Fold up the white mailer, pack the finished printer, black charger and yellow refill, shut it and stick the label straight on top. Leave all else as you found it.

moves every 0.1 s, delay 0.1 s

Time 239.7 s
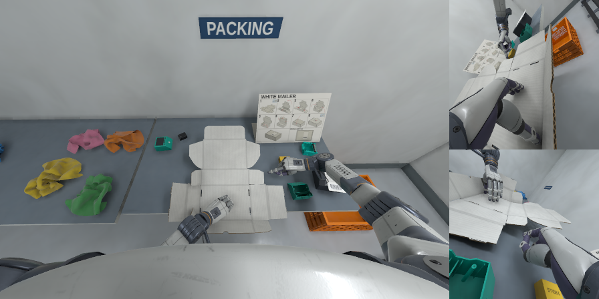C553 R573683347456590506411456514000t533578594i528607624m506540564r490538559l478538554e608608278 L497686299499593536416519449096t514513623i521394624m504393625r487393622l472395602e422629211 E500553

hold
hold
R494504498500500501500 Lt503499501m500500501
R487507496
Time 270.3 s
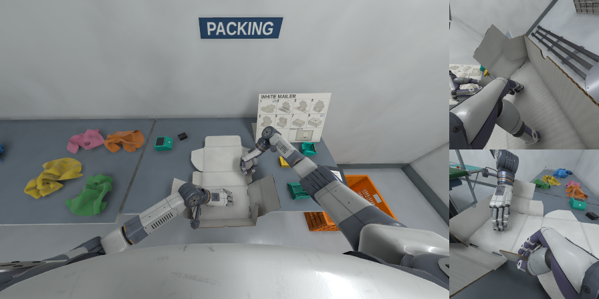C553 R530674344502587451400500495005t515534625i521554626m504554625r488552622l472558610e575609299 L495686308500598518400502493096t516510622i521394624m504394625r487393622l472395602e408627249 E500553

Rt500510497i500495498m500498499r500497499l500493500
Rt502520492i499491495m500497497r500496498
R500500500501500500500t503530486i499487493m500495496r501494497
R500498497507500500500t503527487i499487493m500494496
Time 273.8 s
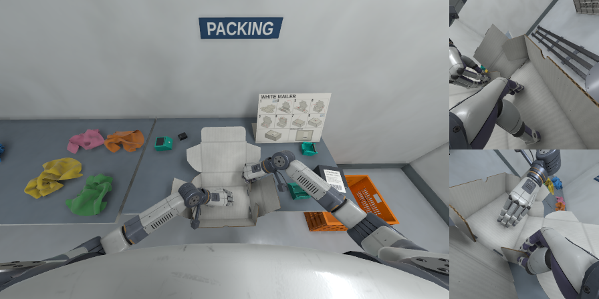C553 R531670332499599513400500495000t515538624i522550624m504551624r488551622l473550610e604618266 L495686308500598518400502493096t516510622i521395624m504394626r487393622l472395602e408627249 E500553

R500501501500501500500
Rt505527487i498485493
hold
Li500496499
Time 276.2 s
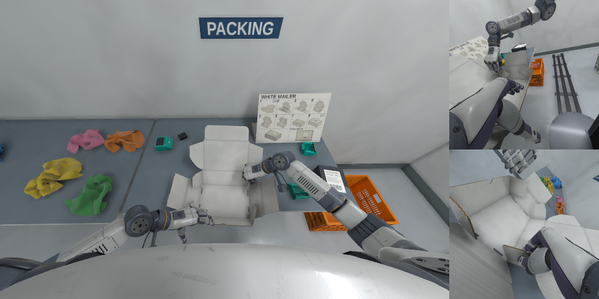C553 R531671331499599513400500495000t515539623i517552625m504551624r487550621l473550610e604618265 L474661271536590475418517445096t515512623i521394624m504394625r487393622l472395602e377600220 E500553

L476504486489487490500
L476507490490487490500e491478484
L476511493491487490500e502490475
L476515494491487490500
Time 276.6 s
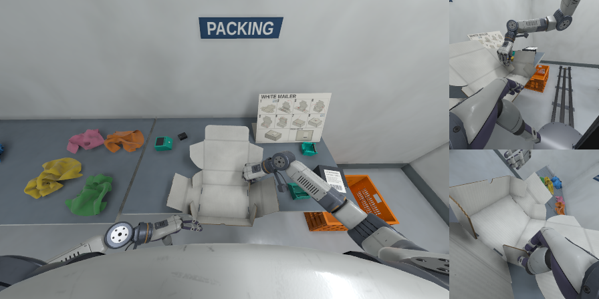C553 R531671331499599513400500495000t515540623i517552624m504551624r487550621l473550610e604618265 L464663266553579471433519428096t515512623i521394624m504394625r487393622l472395602e373590212 E500553

Rt503525489i503483493 L477517495492486489500
L477518495492486488500
L479518495493486489500
L481517496494486489500
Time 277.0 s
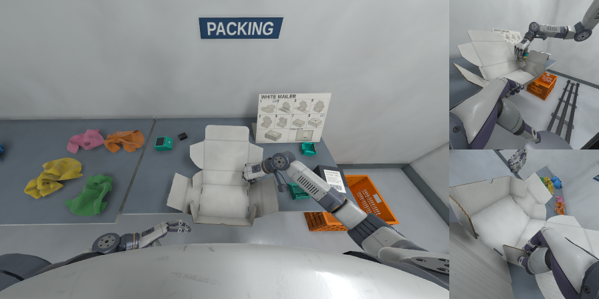C553 R531671331499599513400500495000t515539623i518552625m504551624r487550621l473550610e604618265 L455670264571566476452520414096t515512623i521394624m504394625r487393622l472395602e382594198 E500553

L484516497494486489500
L488512499494486489500
L491509503495485489500
L494506512496485489500
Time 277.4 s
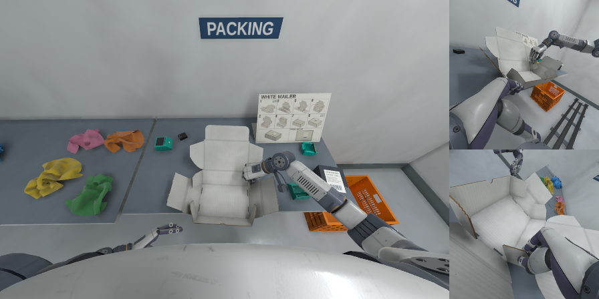C553 R531671331499599513400500495000t515539623i518552625m504551624r487550621l473550610e604618265 L450674264585552488475519405096t515512623i521394624m504394625r487393622l472395602e392600191 E500553

L495505522496485489500
Rt502525488i502482491 L496504535496485489500e521524505
L496504544496486490500e521527511
L497503547497488491500
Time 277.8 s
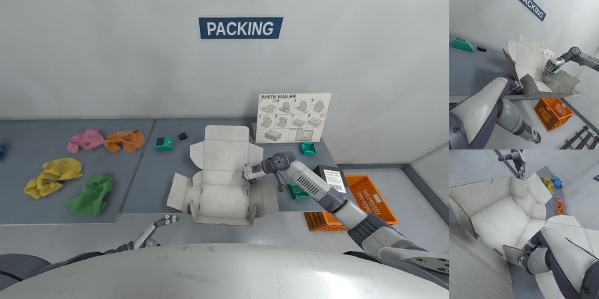C553 R531671331499599513400500495000t515539623i519551625m504551624r487550621l473550610e604618265 L448676277593537505499516401096t515512623i521395624m504394625r487393622l472395602e401609192 E500553

L497502544497490492500e520525517
Ri500483492 L499501528498494495500
hold
L500500501
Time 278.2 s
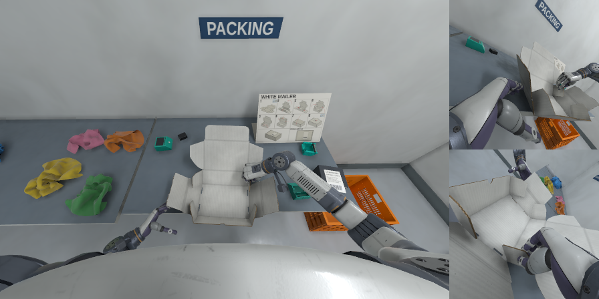C553 R531671331499599513400500495000t515539623i520551625m504551624r487550621l473550610e604618265 L447676290595530512509513401096t515512623i521395624m504394625r487393622l472395602e406616197 E500553

hold
hold
L500500506502501500500
L500499511503503500500
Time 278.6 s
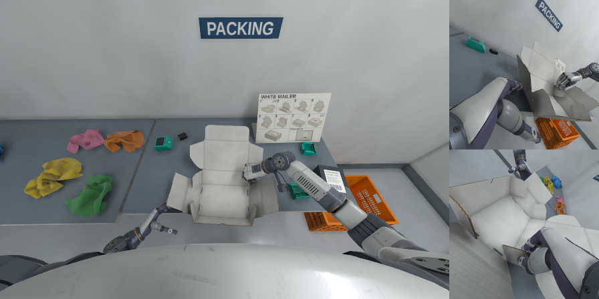C553 R531671331499599513400500495000t515539623i520551625m504551624r487550621l473550610e604618265 L447676291595530512508514401096t515512623i521395624m504394625r487393622l472395602e406617198 E500553

L501498515505504499500
L501497515506504499500
L503496511507503499500
R500504498501500500500 L504496504508501500500
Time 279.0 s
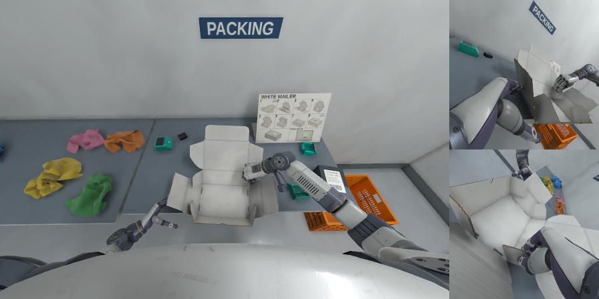C553 R531671331499599513400500495000t515539623i520551625m504551624r487550621l473550610e604618265 L448674296596528510503522403096t515512623i521395624m504394625r487393622l472395602e407620204 E500553

R500505493506500499500 L508496499509500500500
R500506487512500499500t500525488r501497499 L511496497509498499500
R500507482516500499500 L513497497508497499500
R500509481517500499500 L515497496508497499500
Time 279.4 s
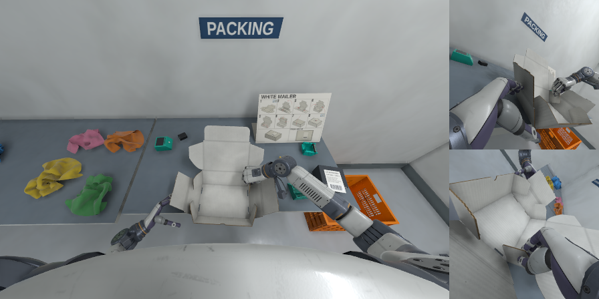C553 R531671328500596528400501496000t515539623i520551625m504551624r488549621l473550610e608618258 L452673295595526515506534406096t515512623i521394624m504394625r487393622l472395602e413623202 E500553

R499510482517500499500 L517497497508497499500
R500512483516500499500 L517497497508497498500
R500513484516500499500 L516497498506497498500
R500513485516500499500 L514498498504497499500i501500500
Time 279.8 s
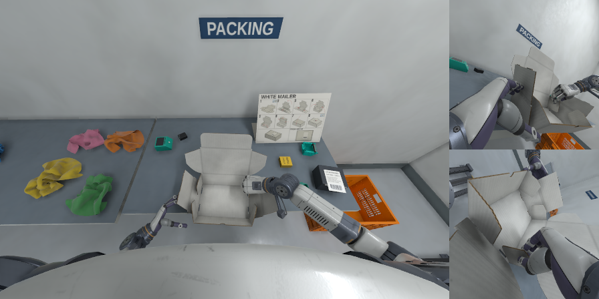C553 R530673322501586551400503496000t515539623i520551625m504551624r488549621l473550610e611618244 L459671294595522522511544411096t515512623i521394624m504394625r487393622l472395602e421625200 E500553

R500514488512500499500t501525489i500483491m500495498 L508499499
R500514492507500500500 L503500500
R500510497503500500500
Ri500482491
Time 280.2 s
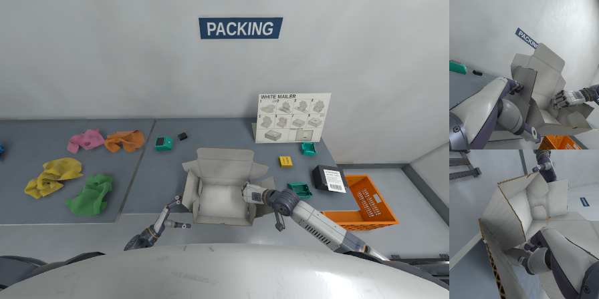C553 R530676319501578562400504497000t514539623i519552625m504551624r488549621l473550610e610619237 L461671294595521524512545412096t515512623i521394624m504394625r487393622l472395602e423625200 E500553

hold
hold
Ri498484493
hold
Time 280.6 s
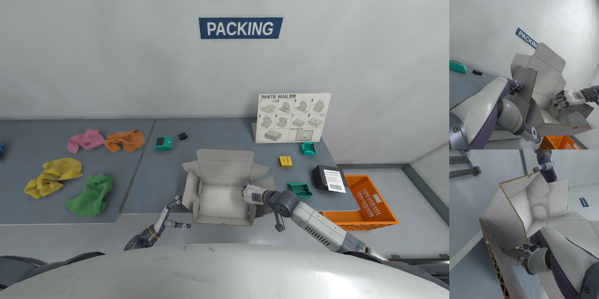C553 R530676319501578562400504497000t515539623i521552625m504551624r488549621l473550610e610619237 L460671294595521524512545412096t515512623i521394624m504394625r487393622l472395602e423625200 E500553

Ri498483492 L501501502
Rt504524489i503479489 Li500501500
hold
Ri498483491
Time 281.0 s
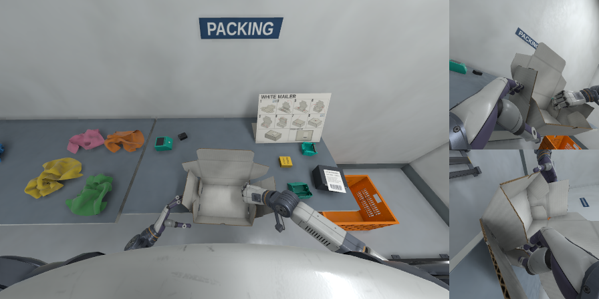C553 R530676319501578562400504497000t514539623i520551625m504551624r488549621l473550610e610619237 L461671294595521524512545412096t515512623i521394624m504394625r487393622l472395602e423625200 E500553

R501506501
Li499502501
Rt503526489i496485493m501496498r500498499
Ri496487494 Li500503501
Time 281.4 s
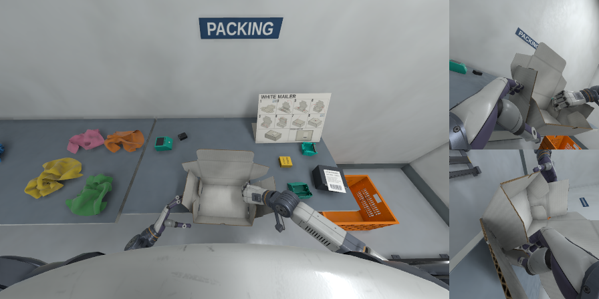C553 R530676319501578562400504497000t515538624i525551625m504550624r488549621l473550610e610619237 L461671294595521524512545412096t515512623i521394624m504394625r487393622l472395602e423625200 E500553

hold
L500500501500500500500i500503500
Li500503501
Li500504501
Rt503526488i494486493 Li500504501
Li500506501
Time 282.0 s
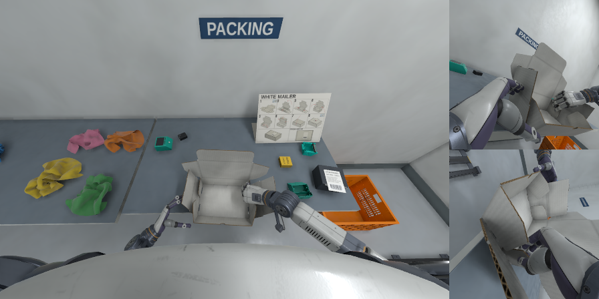C553 R530676319501578562400504497000t515539624i524551625m504551624r487549621l473550610e610619236 L460671294595521524512545412096t515512623i520398625m504394625r487393622l472395602e423625200 E500553

Rt504526488i496483492
Ri500481490m500494497r501497499 Li501504501
L501501501i501504501
Li501504501e496500501
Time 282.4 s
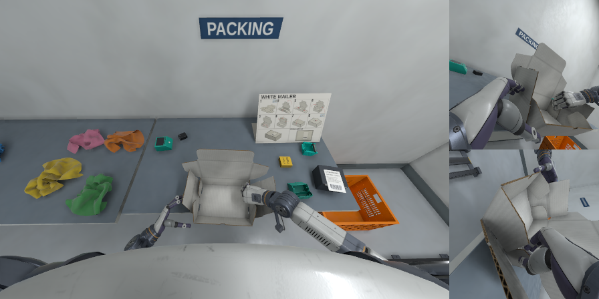C553 R530677319501579562400504497000t513539623i521552625m504551624r487550621l473550610e610619237 L461671294595521524512545412096t515512623i520401625m504394625r487393622l472395602e424625200 E500553

Rt506525489i498482491m501495497 Li500505501
R501505501 Li500505501
hold
Li500504501
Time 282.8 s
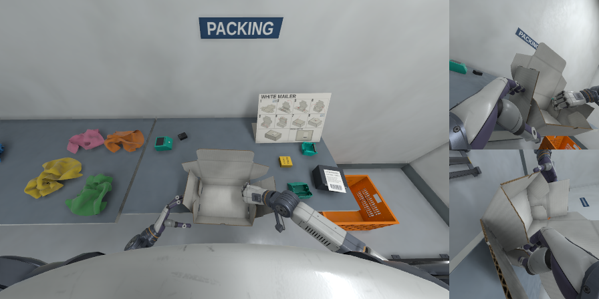C553 R530676319501579562400504497000t514539623i520552625m505551624r488550621l473550610e610619236 L461671294595521524512545412096t515512623i521405627m504394625r487393622l472395602e423625200 E500553

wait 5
Rt507525489i499481491 Li501501500
L506499501499498500500
L516498501498494499500
L521496504495492498500
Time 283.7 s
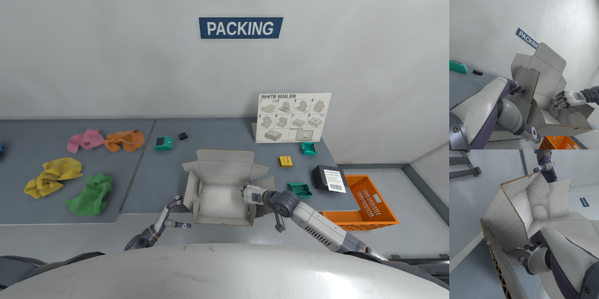C553 R530676319501579562400504497000t514539623i522552625m505551624r488549621l473550610e611619236 L462671295594521526515545412096t515512623i521407627m504394625r487393622l472395602e426625198 E500553

L516494511492494498500i500499500
L510493518491497500500
L506494522493499502500i499499500
L506494521497501505500
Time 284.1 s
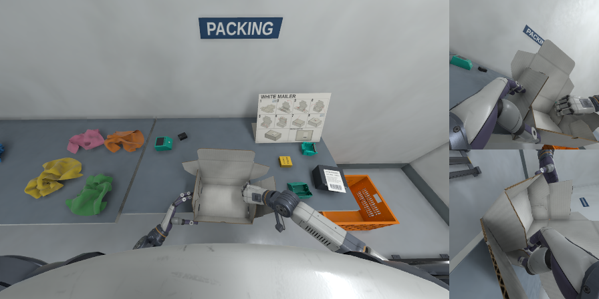C553 R530676319501578562400504497000t514539623i522552625m505551624r488549621l473550610e610619237 L468668300592523531522535409096t515513623i521406627m504394625r487393622l472395602e427625197 E500553

Rt508525489m500495498 L508494516502505508500
L509495510504506508500e485501511
L507498505502504505500e490500507
hold
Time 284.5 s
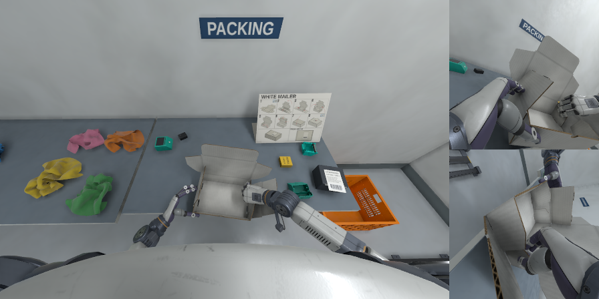C553 R531676319501578562400504497000t516539624i522552625m504550624r488548621l473550610e611619237 L469666305591530527515539409096t515513623i520404626m504394625r487393622l472395602e423625200 E500553

Lt500498501
Li501502501
hold
Rt506525488m500497498r500498499
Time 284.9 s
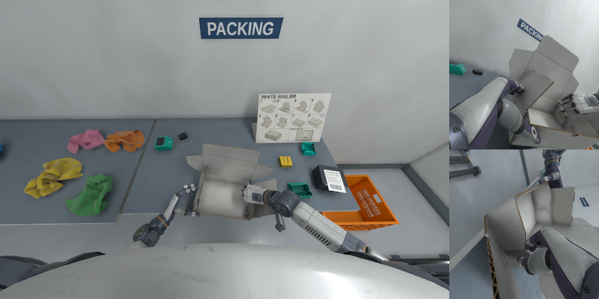C553 R531676320501578562400504497000t516539624i522552625m504550624r488547621l473550610e611619237 L469666305591531527514539409096t515512623i520403626m504394625r487393622l472395602e423625200 E500553

Lt501499500
L499503499502500497500i501502500
L492506498504497494500
L488507495506494493500t500501500i501501500
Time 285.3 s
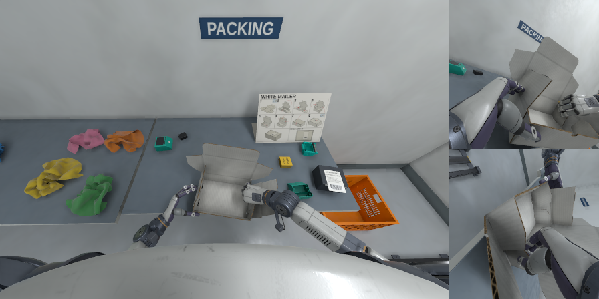C553 R530676319501579562400504497000t516539623i522552625m504550624r488548621l473550610e610619236 L467667304592524532520541411096t516511623i521404626m504394625r487393622l472395602e426626200 E500553

R500506499 L488505492508492494500i501503501
L491501492511492497500i500495499
L495497493514494500500i500491498
Rt506525489m500497499r501496498 L499495496515498504500
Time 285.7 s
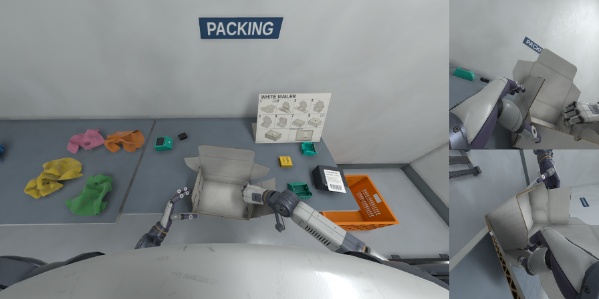C553 R530676319501578562400504497000t515539623i522552625m504551624r487548621l473550610e610619237 L464667301589515544529555422096t516512623i521398625m504394625r487393622l472395602e435627199 E500553

L502495500512503508500i500494498
L506496503506508510500
L509496504500511512500e475498503
L511497504496509514500e473494499
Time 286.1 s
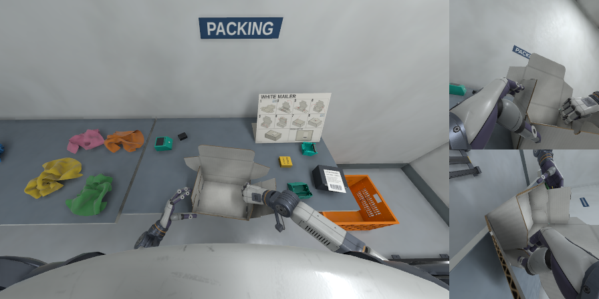C553 R530676319501578562400504497000t515539623i522552625m504551624r488548621l473550610e610619237 L466665302590524537514564424096t515512623i521397625m504394625r487393622l472395602e432628201 E500553

L511499504494506516500i500497499
L511500503494503516500i500496499
L509500503494501517500
R501506500 L508500503494498518500i500498499
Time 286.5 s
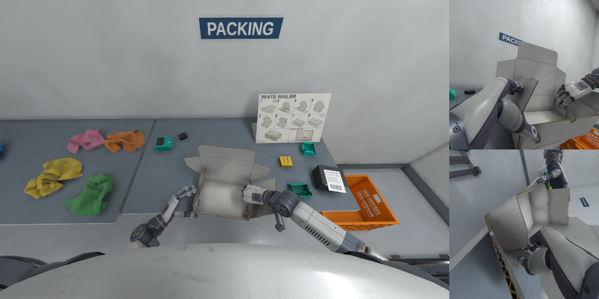C553 R530677319501578562400504497000t515539623i522552625m504551624r488548621l473550610e610619237 L470666303583547529495558419096t516512623i521393624m504394625r487393622l472395602e423624198 E500553

L507500502495497517500
L505501501496497511500
L503501501498499505500
L502502502i500501501
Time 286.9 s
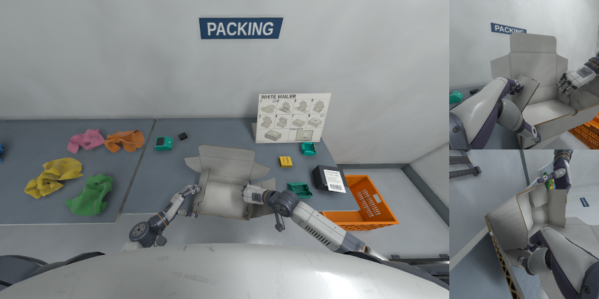C553 R530677320501578562400504497000t515539623i522552625m504551624r488548621l473550610e610619237 L471666303573561529489553416096t516512623i521392623m504393625r487393622l472395602e417621196 E500553

Rt507525489i498481490r501495497
Li500502501
L502502502499500501500t499490501i500517502m500511500r500511500l500508504
R501506500 L503501505498500503500t499489501m500512500r500512500l501509505
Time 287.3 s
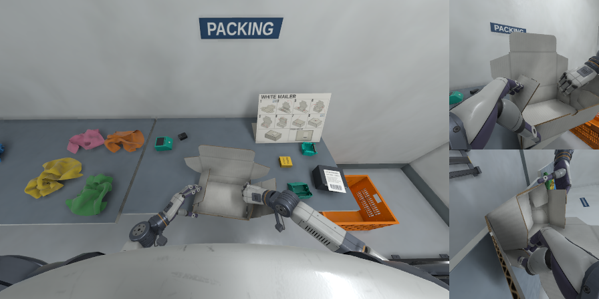C553 R530677319501578562400504497000t515539623i520551625m504551624r488548620l473550610e610619237 L471666303573562529489553416096t515510624i521395624m504395625r488396622l472397603e417621196 E500553

L504500506498500505500i500516501m500512500r500511500
L503500505499500506500t500497501i500501501m500500501l500504502
L503501503500499505500t500490502i500502501m500500501
L503501503500499505500t501482502i500506501m500501500
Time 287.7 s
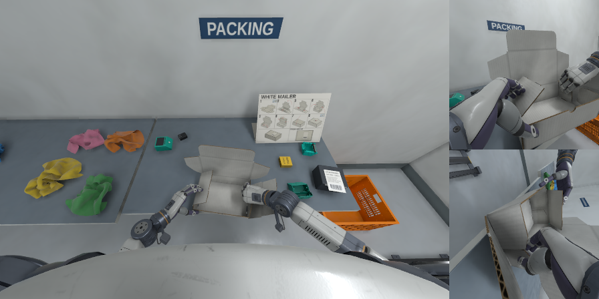C553 R530677319501578562400504497000t515539623i519551625m504550624r488548620l473550610e610619237 L472666305568567530486551415085t515503625i521404626m504402626r488406622l472405607e413620198 E500553

L504501503500500505500t501479501i500510501m500504499e488498506
L504501504501500505500t501482500i500510501m500505500r500501500l500501500e488498507
L503501503502500505500t501486499i500510500m500505500r500504500l501503501e492499505
L503501503502500504500t500494499i500507500r500505500l500504501
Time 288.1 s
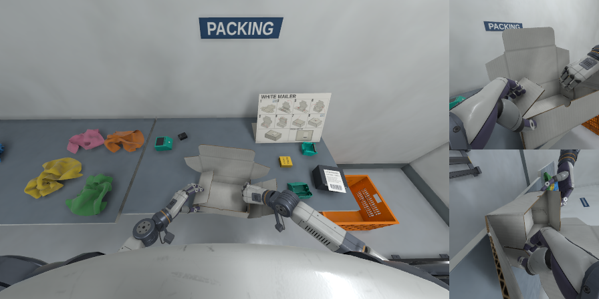C553 R530677319501578562400504497000t515539623i519551625m504550624r488547620l473550610e610619237 L472666306563571531484552416065t515489626i521410626m504408625r488408622l472407608e409619199 E500553

L503501503502500504500t500501499i500504500r500506500l500504501
L503501503501501504500i500502500l500503501
L503502503501501503500t500498500i500504500m500503500r500505500l500504501
Lt500496500
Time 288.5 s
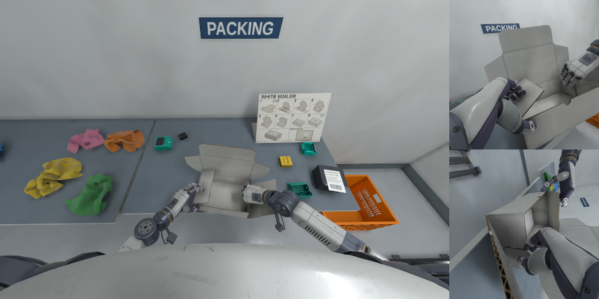C553 R530676319501578562400504497000t515539623i519551625m504550624r488547620l473550610e610619237 L473666306559573533481553417065t515491625i520412626m504410625r488414622l472411609e407619201 E500553

Li500504500r500503500l500503500
Lt500496500l500502500
Lt500498500i501502500
Lt500499500m500501500
Rm500498499 Lt500500499i501501500
Rr501495497 L502502501500501500500t500501500
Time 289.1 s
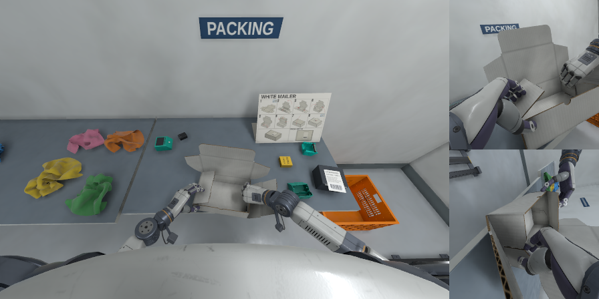C553 R530676319501578562400504497000t515539623i519551625m504550624r488547620l473550610e610619237 L473666306559573533480553417065t515492625i521413626m504411625r488417622l472415609e408619201 E500553

Rt506524490 L503502502499507500500m499500500
L504502504498515500500m500499500
L504503505497519500500t500499500m500501500r500502500l500501500
L503504504496519502500
